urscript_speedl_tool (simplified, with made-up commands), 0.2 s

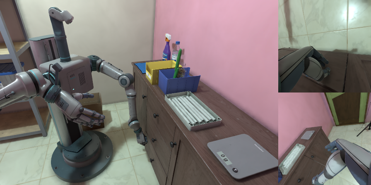R -158 354 493, 64 48 59, 50 32 -80, 93, tips 15 -10 122, 21 103 119, 4 105 123, -13 105 119, -28 101 98. L 65 1028 960, 65 63 42, 15 -66 74, 12, tips 17 -36 121, 24 -63 123, 6 -63 123, -9 -31 78, -18 -32 70. Camera 1269, 0 51 86, 100 -1 0

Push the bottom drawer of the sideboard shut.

right: speedl(in_tool([0.000, 0.000, 0.000, 0.00, 0.00, 0.00]), a=5)
right: rq_move(0)
right: set_thumb([0.000, 0.000, 0.000])
right: set_index([0.000, 0.000, 0.000])
right: set_middle([0.000, 0.000, 0.000])
right: set_ring([0.000, 0.000, 0.000])
right: set_little([0.000, 0.000, 0.000])
left: speedl(in_tool([-0.007, 0.008, 0.006, 0.00, 0.00, 0.00]), a=5)
left: rq_move(157)
left: set_thumb([-0.004, 0.009, 0.002])
left: set_index([0.000, 0.000, 0.000])
left: set_middle([0.000, 0.000, 0.000])
left: set_ring([0.000, 0.000, 0.000])
left: set_little([0.000, 0.000, 0.000])
